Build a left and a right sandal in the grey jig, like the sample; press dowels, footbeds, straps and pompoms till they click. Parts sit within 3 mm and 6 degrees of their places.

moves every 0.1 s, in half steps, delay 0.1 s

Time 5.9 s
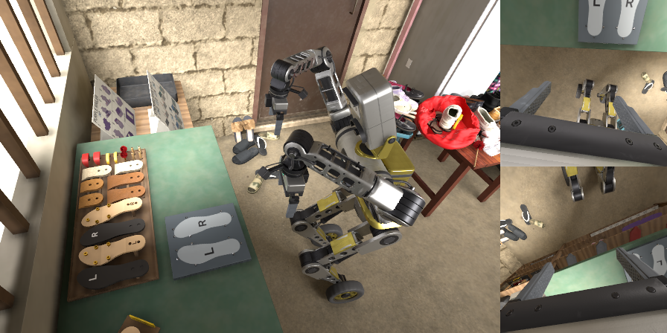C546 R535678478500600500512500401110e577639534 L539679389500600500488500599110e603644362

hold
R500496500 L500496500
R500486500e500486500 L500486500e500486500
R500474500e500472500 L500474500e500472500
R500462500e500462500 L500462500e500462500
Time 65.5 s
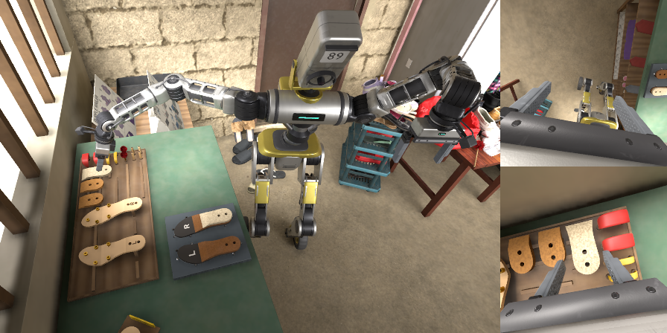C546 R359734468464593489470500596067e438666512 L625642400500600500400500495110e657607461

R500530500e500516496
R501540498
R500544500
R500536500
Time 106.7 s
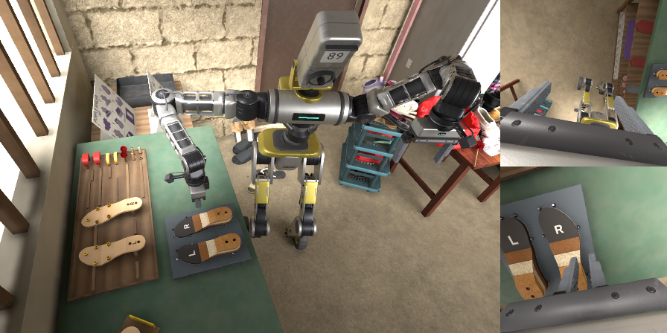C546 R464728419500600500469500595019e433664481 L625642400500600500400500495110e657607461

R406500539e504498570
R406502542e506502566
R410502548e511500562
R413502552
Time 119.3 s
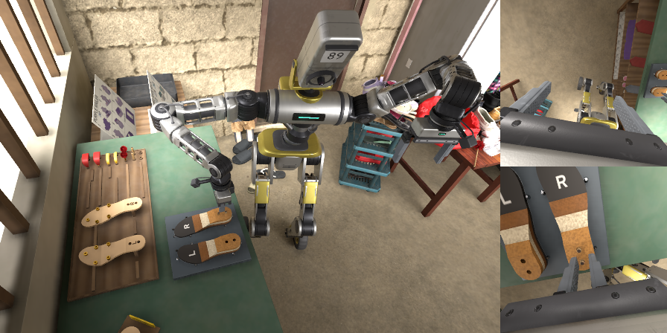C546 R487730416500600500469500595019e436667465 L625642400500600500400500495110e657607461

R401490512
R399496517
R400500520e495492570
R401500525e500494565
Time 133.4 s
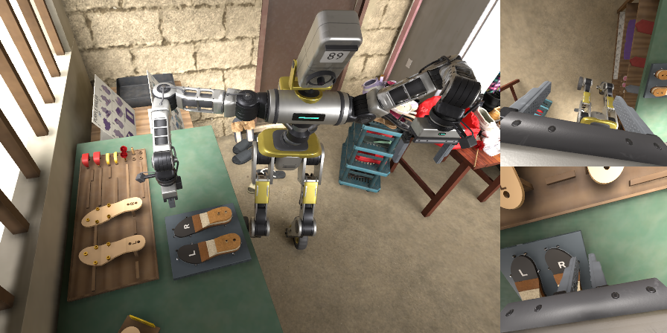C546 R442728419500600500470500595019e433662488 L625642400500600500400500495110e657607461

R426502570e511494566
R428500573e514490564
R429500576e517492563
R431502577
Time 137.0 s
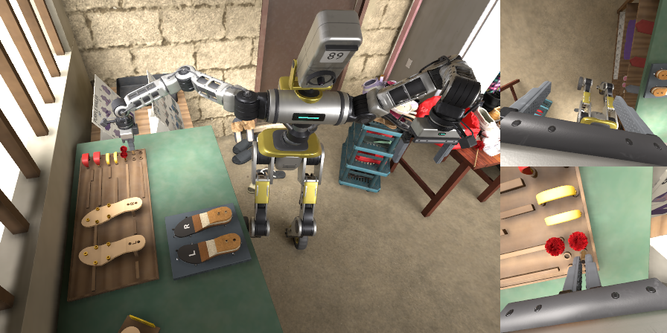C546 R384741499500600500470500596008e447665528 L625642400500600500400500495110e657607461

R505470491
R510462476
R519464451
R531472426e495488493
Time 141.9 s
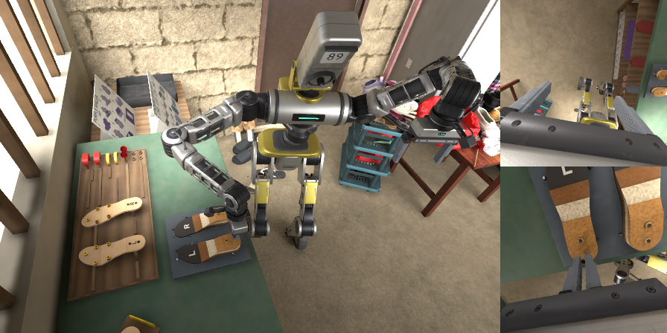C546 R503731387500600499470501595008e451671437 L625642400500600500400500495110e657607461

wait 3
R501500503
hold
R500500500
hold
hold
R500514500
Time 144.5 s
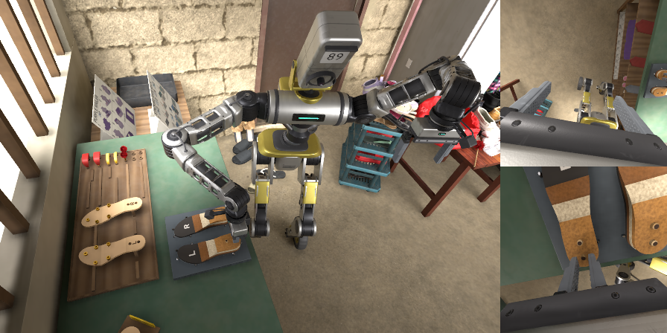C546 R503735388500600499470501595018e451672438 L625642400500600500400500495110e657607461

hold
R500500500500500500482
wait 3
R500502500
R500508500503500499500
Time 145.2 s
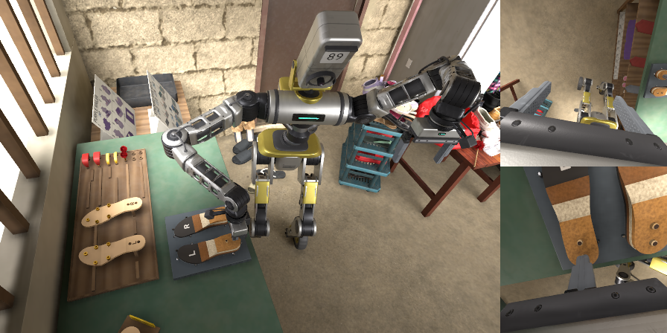C546 R503735388500600499470501595000e451672438 L625642400500600500400500495110e657607461

R499516502504500500500
R496524503504500502500
R495532506504500502500
R495544509506500501500
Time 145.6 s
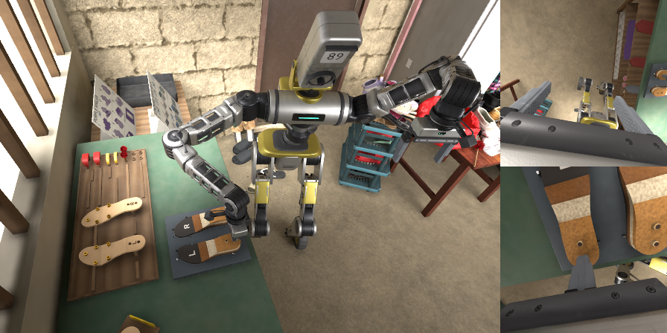C546 R503736387500600500470500595000e451673437 L625642400500600500400500495110e657607461

R494548511
R494548511
R495532506
R499506502502500501500
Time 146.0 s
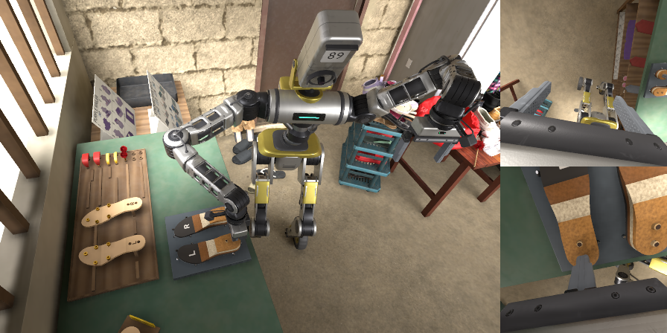C546 R503736388500600500470500595000e451673437 L626642401500600500400500495110e657607461

R500494500500500500500
R500492500
hold
hold
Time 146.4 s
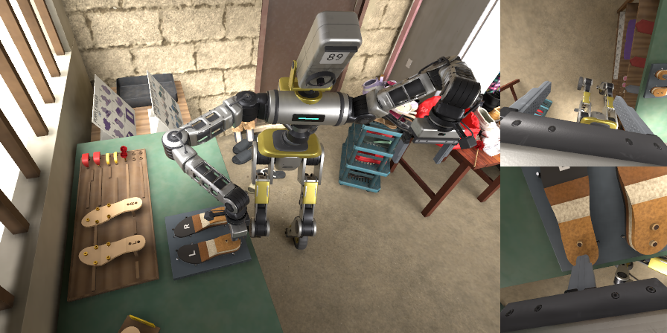C546 R503735388500600500470499595000e451673437 L625642400500600500400500495110e657607461

hold
R493488501498500499540
R479478505500500500540
R453476512499500502540
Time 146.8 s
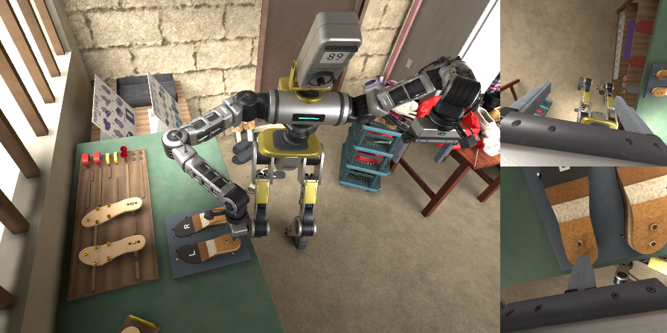C546 R502734388500600500470500595007e450672438 L625642400500600500400500495110e657607461

R430480518499500502530
R413486525e459478562
R407494528499500502500
R406498530
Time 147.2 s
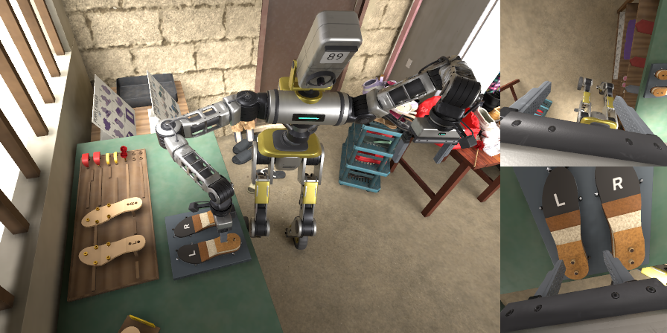C546 R488729391499600500470500595067e443669448 L625642400500600500400500495110e657607461

R404500529501500503500
R403502531500500504500
R405502532
R405500532
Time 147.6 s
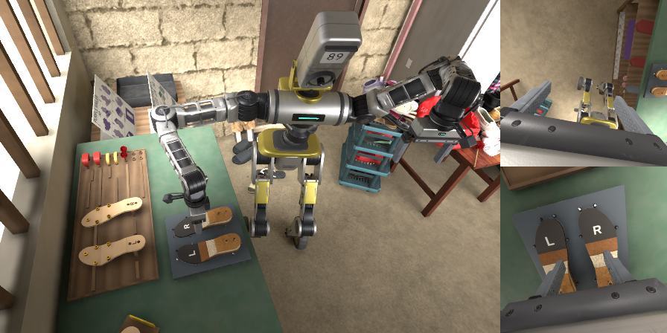C546 R466729398497600499470500595067e436667463 L625642400500600500400500495110e657607461

R406500534501502503500
R406502534500502504500
R406502534498500504500
R406502537498500504500
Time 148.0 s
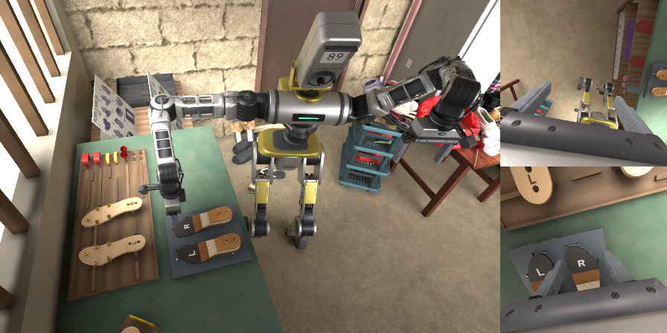C546 R445729405496600499470500596067e434665476 L625642400500600500400500495110e657607461

R407502540
R408502538501500503500
R408502538500500504500
R410508539
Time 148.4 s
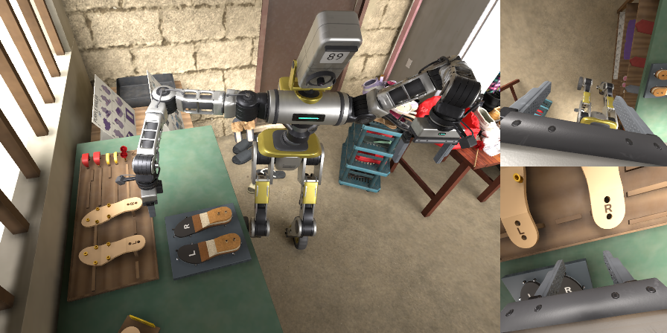C546 R424730414494600498470500595067e433663486 L625642400500600500400500495110e657607461

R419514539
R441520528499500502500
R465522516
R486514506
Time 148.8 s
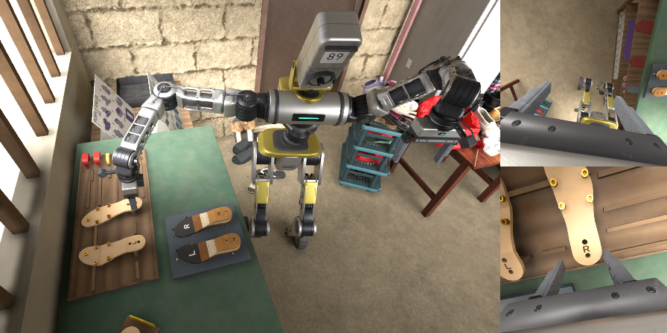C546 R407733421492600498470500595067e433662489 L625642400500600500400500495110e657607461

hold
R500500500
hold
R500502500
R500512500
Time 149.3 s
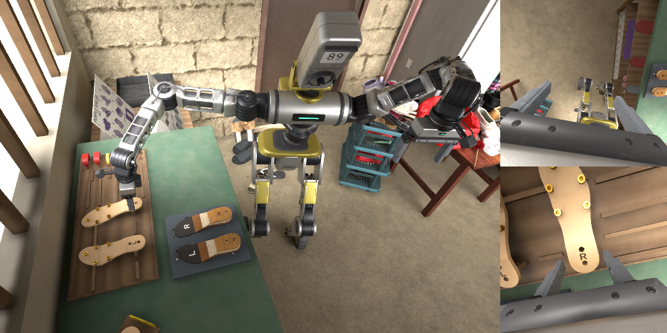C546 R405734422492600497470500595067e433662489 L625642400500600500400500495110e657607461

R501520498
R501522498
R500518500
R500510500
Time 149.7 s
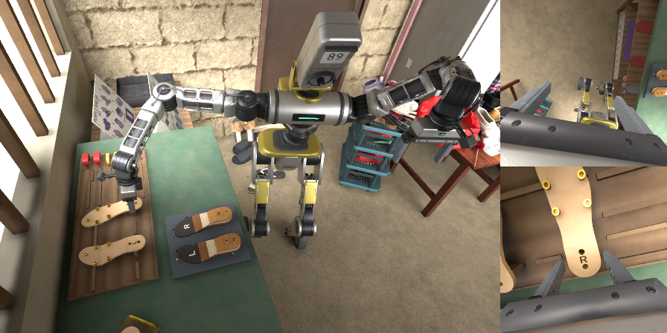C546 R405738422492600498470500596067e433662488 L625642400500600500400500495110e657607461

hold
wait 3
R500500500500500500479
hold
hold
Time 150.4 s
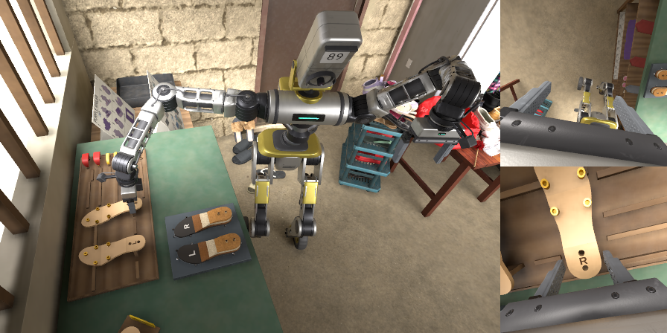C546 R405739422492600498470500595065e433662488 L625642400500600500400500495110e657607461

hold
R502494501
R503482499
R513470493
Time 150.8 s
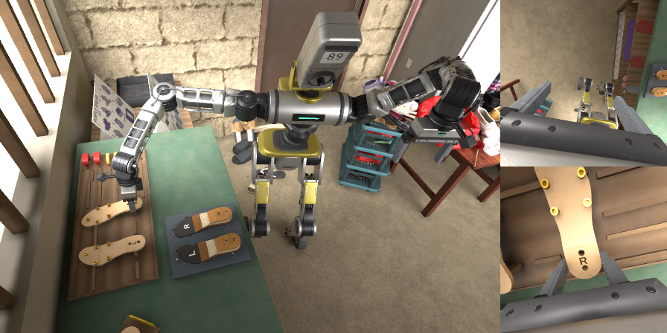C546 R405738422492600498470500595057e433662488 L625642400500600500400500495110e657607461

R532462485
R558462476
R579472469
R591482468
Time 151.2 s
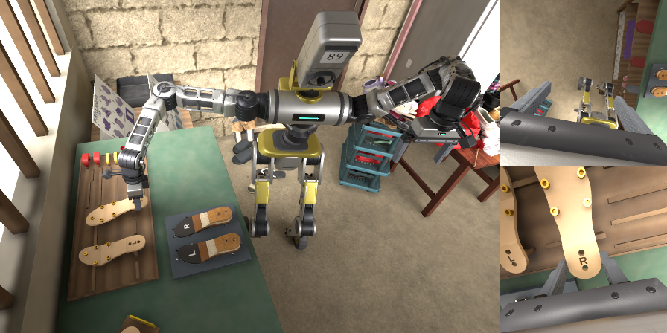C546 R415731418492600498470500596057e433662489 L625642400500600500400500495110e657607461

R595490473500498500500
R600494477
R600494482
R599496486
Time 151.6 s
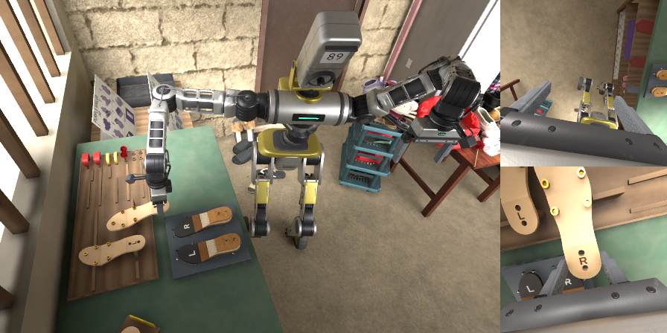C546 R436728412491600497470500595057e433662485 L625642400500600500400500495110e657607461

R601496492
R601496496
R601496501
R601498505e504508457
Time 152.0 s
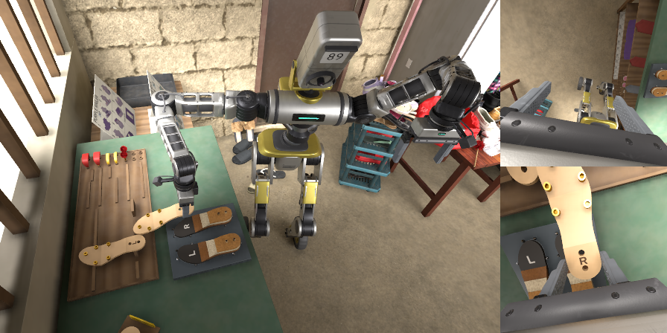C546 R459727411491600497470500595057e433664479 L625642400500600500400500495110e657607461

R600498507e507504452 Le502496501
R597504512
R595510513
R576520514
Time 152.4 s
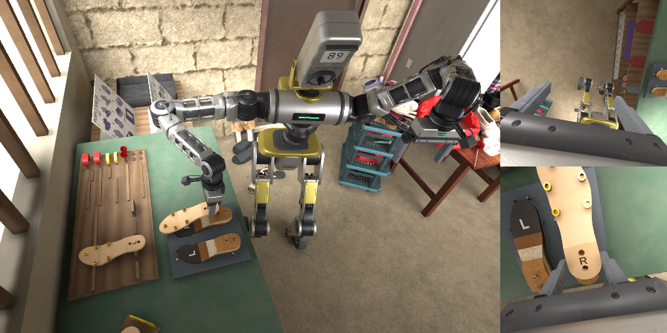C546 R481728413491600497470500595057e435666468 L625642400500600500400500495110e657607461

R547526509
R524524506
hold
hold
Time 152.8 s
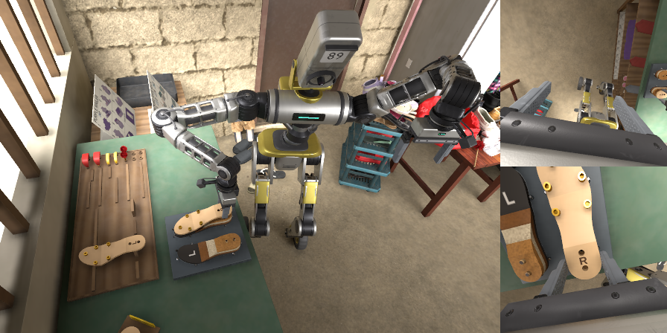C546 R491733415492600498470500595057e438669460 L625642400500600500400500495110e657607461

hold
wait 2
R499500497
hold
hold
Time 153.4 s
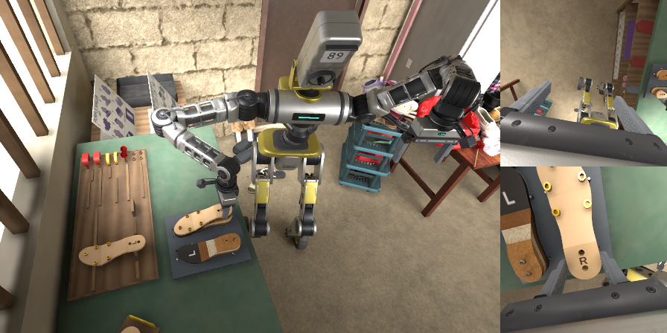C546 R490733415492600497470500595057e438669460 L625642400500600500400500495110e657607461

hold
R500508500498498504500
R502516501499498506500
R502520501
R500520500
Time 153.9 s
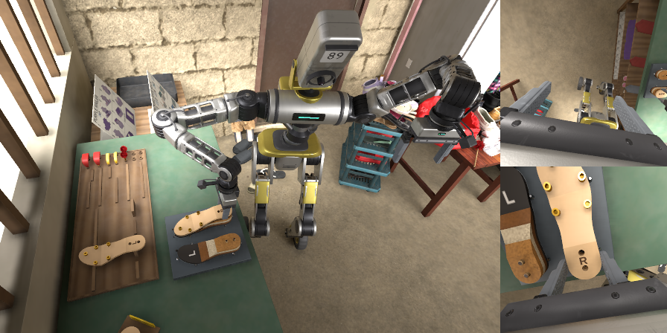C546 R491734415490599497469500595057e438670458 L625642400500600500400500495110e657607461

hold
hold
R500504500
hold
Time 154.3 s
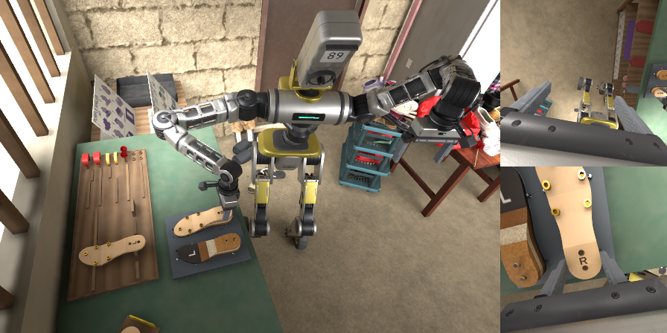C546 R491736415489599497469500595057e439670458 L625642400500600500400500495110e657607461

R500500500500500500500
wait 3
R500500500500500500510
hold
hold
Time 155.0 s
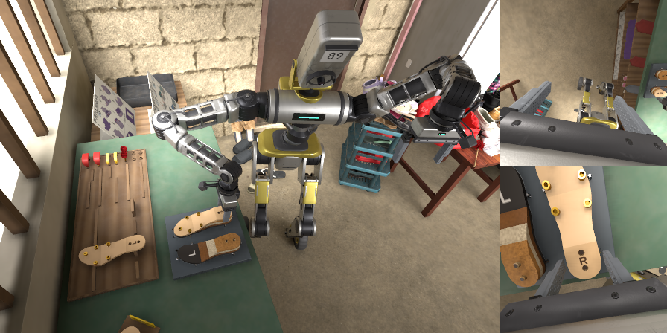C546 R491736415489599497469500595067e438670458 L625642400500600500400500495110e657607461

R500492500500498500500
R500482500
R500484500
hold
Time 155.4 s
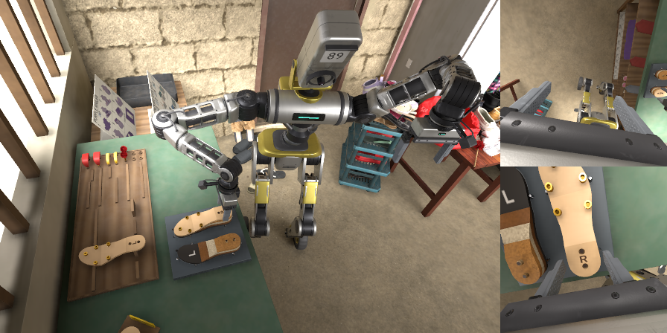C546 R491734415489599496468500595067e438670458 L625642400500600500400500495110e657607461

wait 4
R500502500
hold
hold
R484500496501500498460
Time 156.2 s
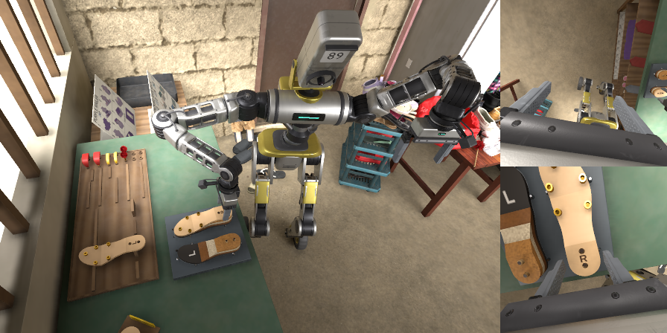C546 R491734415489599497468500595067e438670458 L625642400500600500400500495110e657607461

R467502490501500498460
R448502482500500496460
R437502479501500494470
R442504481
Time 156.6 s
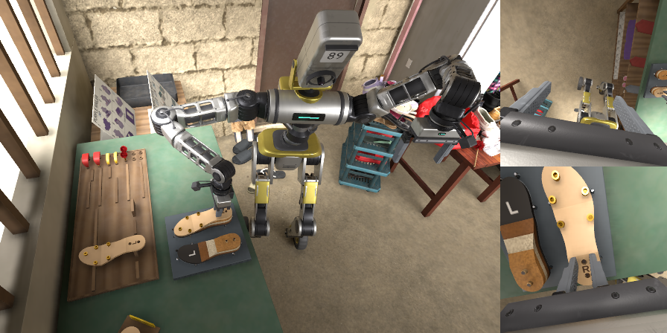C546 R484734413491600497468500595021e437669463 L625642400500600500400500495110e657607461

R455506486501500498500
R465512489
R470518489
R481520493
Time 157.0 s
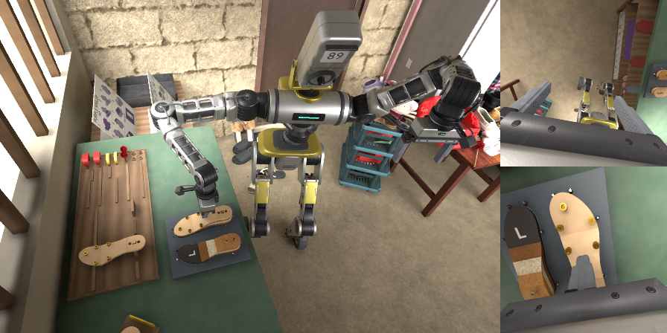C546 R473736409493600498468500595000e435668468 L625642400500600500400500495110e657607461

R492520498
R499522502500500500500
R499524506503500499500
R498534508
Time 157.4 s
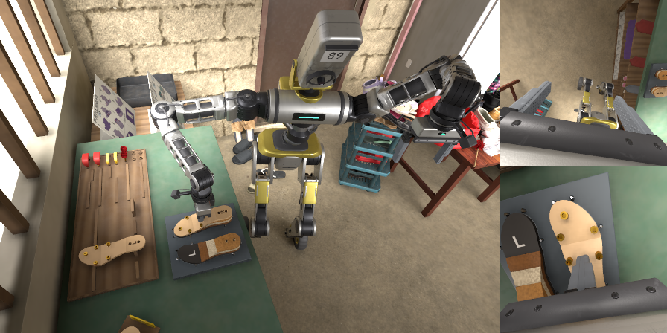C546 R471739408493600498468500595000e435668468 L625642400500600500400500495110e657607461

R497540510504500500500
R497542510506500501500
R498538508
R500518504502500501500
